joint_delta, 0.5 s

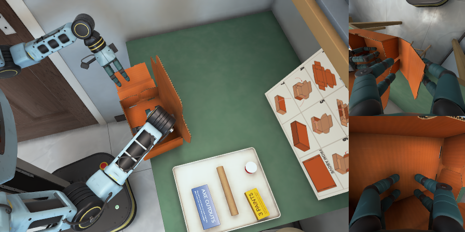R joints 22 2 -29 76 34 -83 -62, 476 -5 26, 2 42 -91, 3 91 42, 29, tips 19 -22 131, 19 23 131, -19 23 131, -19 -22 131. L joints -7 21 1 115 48 -88 -73, 416 197 87, 23 -48 -85, -3 87 -49, 50, tips 19 33 131, 19 -33 131, -19 -33 131, -19 34 131. Torso joints 763. Base. Camera 411 -405 901, 14 41 -90, 92 -40 -4

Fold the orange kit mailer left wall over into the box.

R497500501493501508495508t500492501i500500500m500500500r500492501 L659461373479455416582500t500500500i500500500m500500500r500498500 B500500500
